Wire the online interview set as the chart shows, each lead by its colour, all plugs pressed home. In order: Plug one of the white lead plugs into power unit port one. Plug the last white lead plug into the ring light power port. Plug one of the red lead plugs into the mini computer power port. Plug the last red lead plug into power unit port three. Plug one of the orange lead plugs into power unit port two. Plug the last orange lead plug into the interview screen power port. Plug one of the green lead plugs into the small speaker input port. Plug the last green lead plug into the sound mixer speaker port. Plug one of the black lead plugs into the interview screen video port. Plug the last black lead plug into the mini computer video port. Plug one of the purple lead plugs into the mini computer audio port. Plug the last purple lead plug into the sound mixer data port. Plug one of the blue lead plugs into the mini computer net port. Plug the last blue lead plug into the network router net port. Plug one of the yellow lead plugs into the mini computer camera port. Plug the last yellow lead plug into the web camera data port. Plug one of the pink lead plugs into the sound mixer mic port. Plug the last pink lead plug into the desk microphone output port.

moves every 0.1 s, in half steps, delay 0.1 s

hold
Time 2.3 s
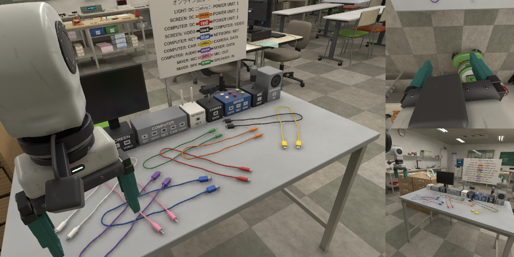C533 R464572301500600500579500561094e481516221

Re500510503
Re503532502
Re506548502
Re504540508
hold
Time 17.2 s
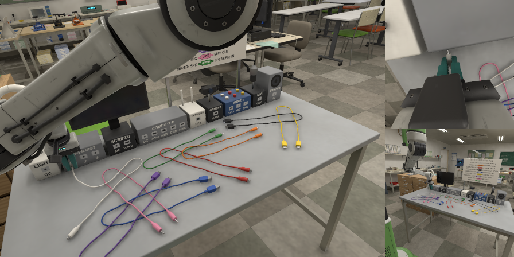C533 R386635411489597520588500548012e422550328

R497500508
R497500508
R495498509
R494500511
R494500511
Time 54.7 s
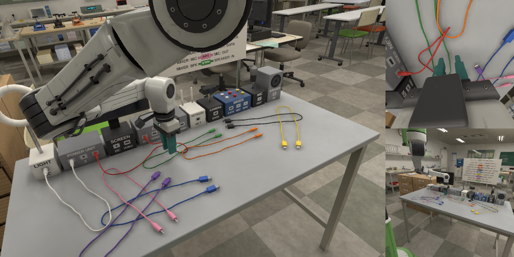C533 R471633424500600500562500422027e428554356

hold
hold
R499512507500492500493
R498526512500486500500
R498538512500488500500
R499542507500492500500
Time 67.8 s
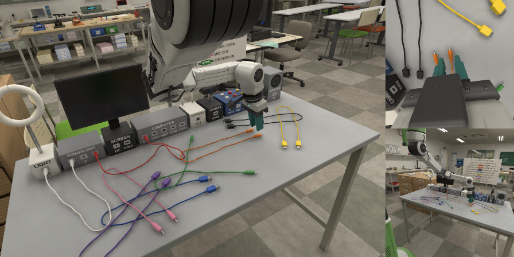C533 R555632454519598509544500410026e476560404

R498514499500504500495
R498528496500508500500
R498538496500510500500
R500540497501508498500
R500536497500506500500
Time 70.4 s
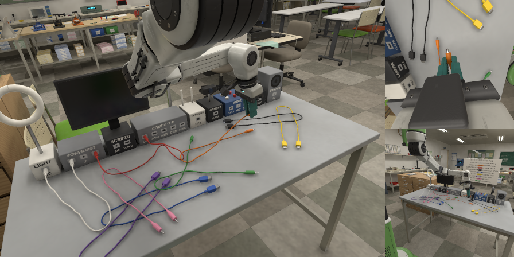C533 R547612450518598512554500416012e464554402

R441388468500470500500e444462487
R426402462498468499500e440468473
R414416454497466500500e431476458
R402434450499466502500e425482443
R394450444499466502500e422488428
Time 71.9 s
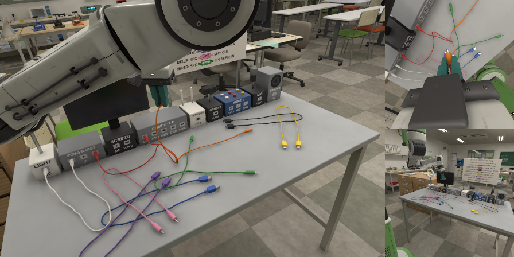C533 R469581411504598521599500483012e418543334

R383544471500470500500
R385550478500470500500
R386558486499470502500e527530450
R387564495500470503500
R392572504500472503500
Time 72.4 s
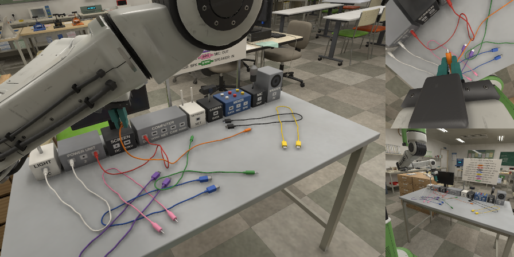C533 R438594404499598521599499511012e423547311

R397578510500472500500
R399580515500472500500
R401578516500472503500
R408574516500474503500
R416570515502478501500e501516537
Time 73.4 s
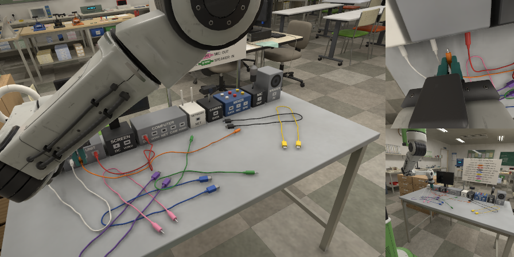C533 R395631411490598519588500548012e428559323

R497516513
R499508507
hold
hold
hold
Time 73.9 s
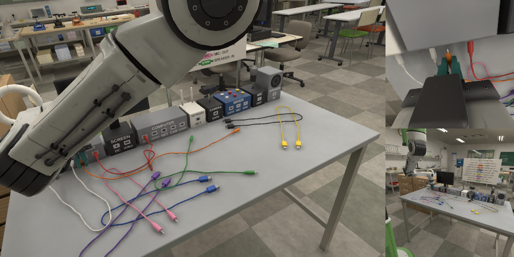C533 R394635413489598519588500548012e429560326

hold
hold
hold
R500498503
R502498507
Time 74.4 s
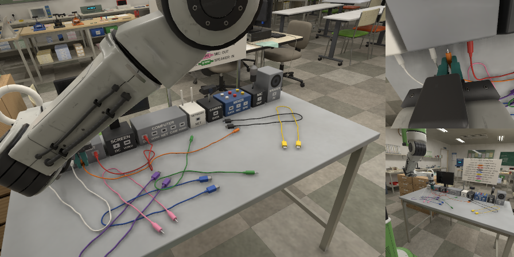C533 R394635413489598519588500548012e429560326

R504498511
R504500511
R503500510
R499500507
R497498508
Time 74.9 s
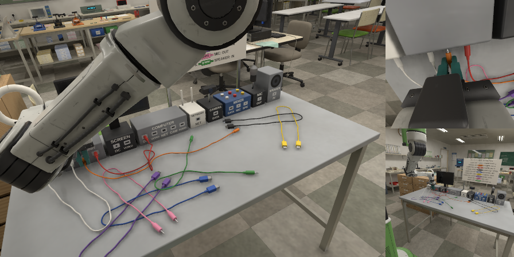C533 R395635416489598519588500548012e429560328

R497498508
R495498509
R495500509
R494500511
R493500512
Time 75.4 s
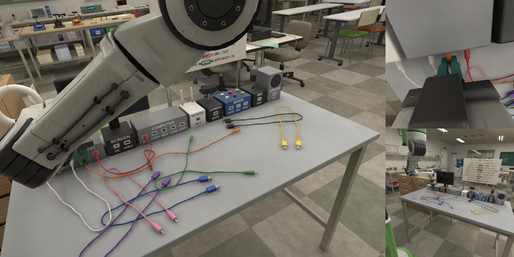C533 R394635417490598518588500548012e428560330

R492500514
R490500515
hold
R495500509504500501500
hold
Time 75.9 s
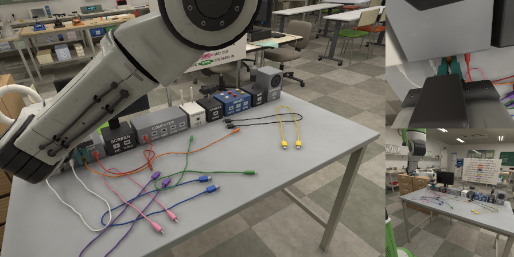C533 R393635419490598518588500548012e428559332

R496500505
hold
hold
R499500502502500501510
R500500500502500501512
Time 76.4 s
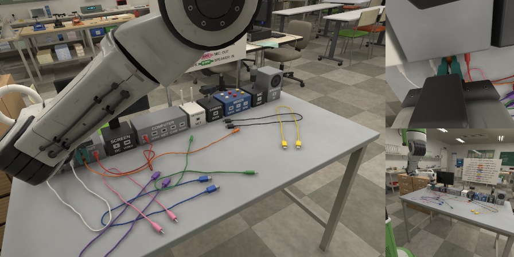C533 R393635419490598519588499548012e428560332

R501500498
hold
hold
R500496500
R504480495
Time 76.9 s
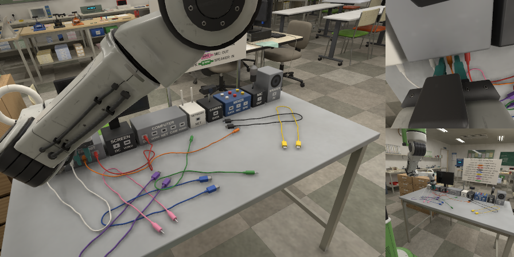C533 R394635418490598520588500548024e428560331

R513464487500502500500e491486475
R538458474500510500503e495488455
R569460465500518500500e503496441
R599472469500526500500e510506442
R617482481500530500500e512510459
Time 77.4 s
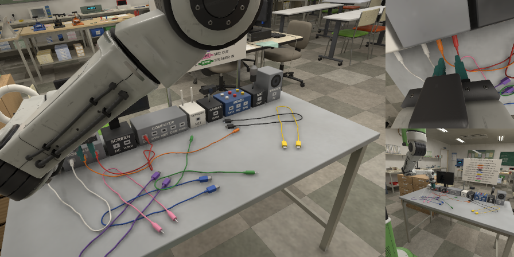C533 R404626413491597521592500540027e428558322

R626492505498534499500e510512490
R626496528498534499500e505512522
R624502547498534499500e501512547
R621504553498532499500e501512560
R620504554498532499500e504512569
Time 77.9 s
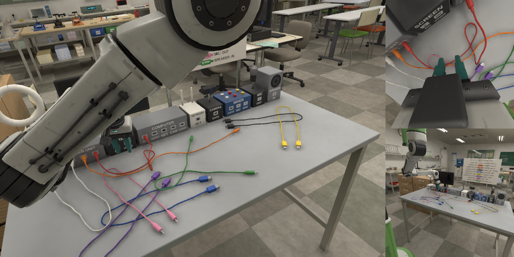C533 R436625418497598522599500511027e430561321

R619502556500530500500e507514575
R617502555500530500500e511514580
R617502555500532500500e514512585
R616502556500532500500e520510590
R619502556501530498500e528508594
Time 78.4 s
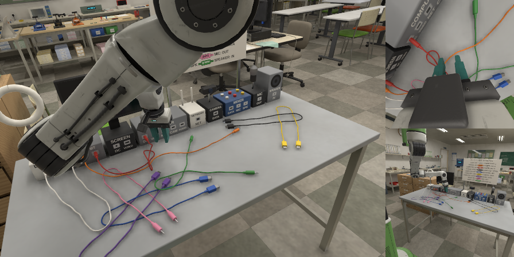C533 R467626433503598521598500483027e432564342

R619504556501530498500
R617504555500532500500
R617502555500532500500
R617502555500532500500
R617502555500530500500e558492597
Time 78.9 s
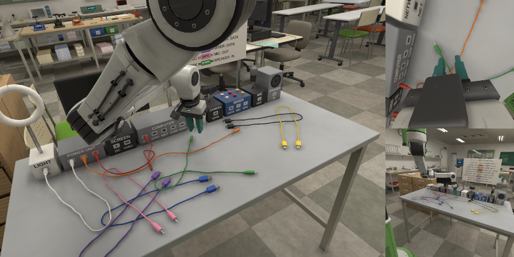C533 R498627448509598519590500456027e442566368

R617502555501530498500e564486597
R613506554501530498500
R604512549500528500500
R585518541502524501500
R562518531503518500500
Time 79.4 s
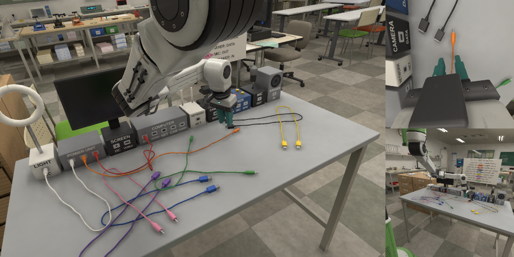C533 R527629461514598514574499433027e460563392

R538514520501512498500
R520508511501506498500
R508504506
hold
hold
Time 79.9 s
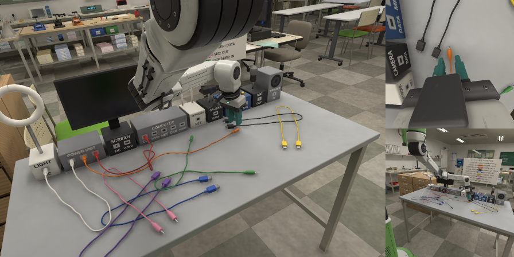C533 R535632465515598514569500428027e469563398

hold
R500514500500506500495
R499530502500512500500
R500540500500512500500e510504500
R499540502502510501500
R499534502
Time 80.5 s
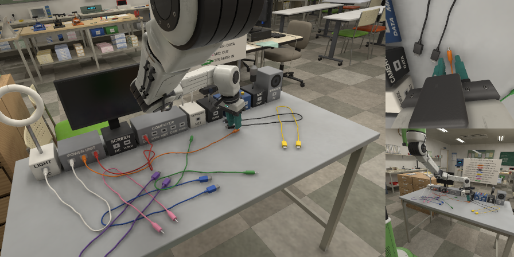C533 R535637465516598513565499424023e470564398

R500528500500502500500
R500516500
hold
hold
R501498498500500500478
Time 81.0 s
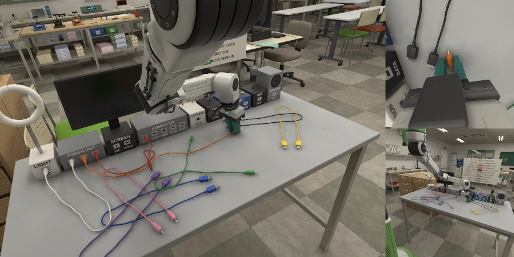C533 R535643465516598513562500422022e472565397

hold
hold
hold
hold
hold
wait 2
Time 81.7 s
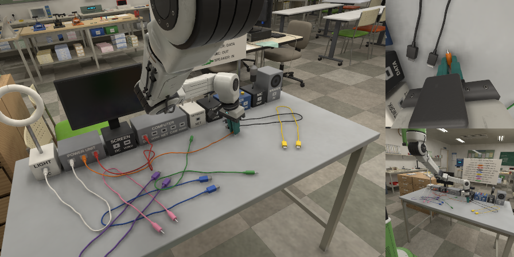C533 R535643465516598513562500422012e472565397

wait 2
R499480502
R496460499500498500500
R476440491500492500500
R455430480500482500500
R430432460500472500500e422492456
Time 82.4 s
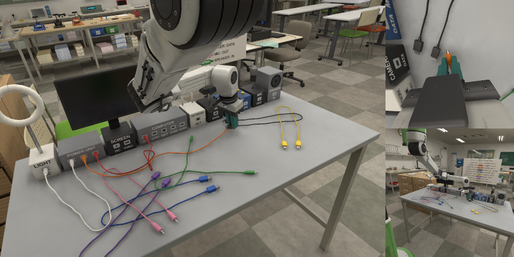C533 R532634464516598514566500425012e468564397

R415446440498464499500e414500434
R410466421498462499500e419514413
R411484409497462500500e428522397
R415492402499462502500e437522389
R415496402499462502500e444516384
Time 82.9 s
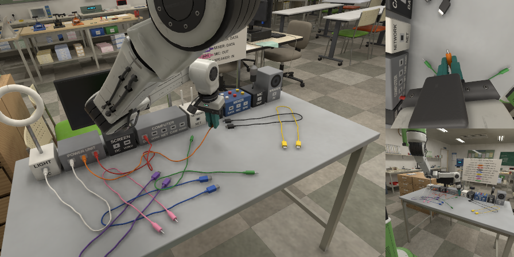C533 R510624446511598519586500449012e448565378

R411496406498460499500e452510380
R405498414498460499500e458504380
R396498422497460500500e464498382
R389500435499458502500e470490390
R379502453499456502500
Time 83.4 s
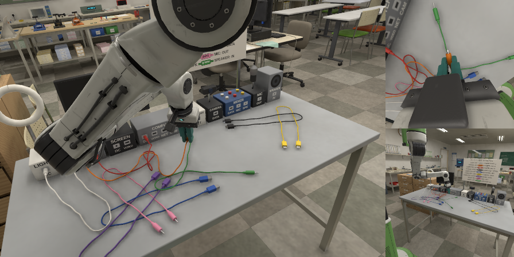C533 R485623424504598522598500483012e435568346

R376504470500458500500
R372504488500460500500
R372504501500460500500
R373506512500460500500
R374506517500462500500
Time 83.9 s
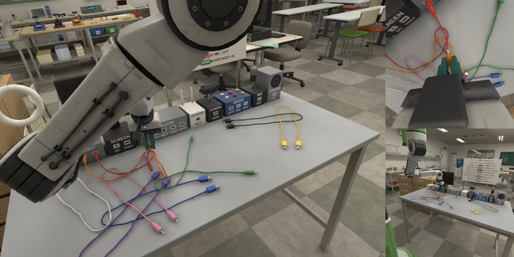C533 R452624419496598521598499520012e432565327

R380506520500466503500
R393508520500470503500e490490515
R417520521502476501500e495494522
R440532524502484501500
R464538523502492501500
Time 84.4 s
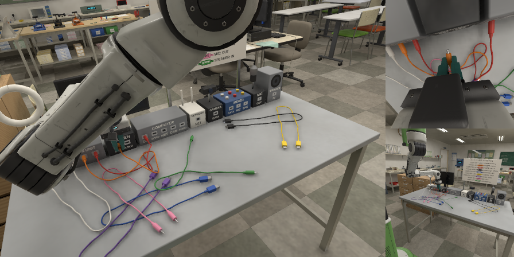C533 R424628424490598519589500546012e430563329

R484536520
R493526515
R497516510
R499508504
hold
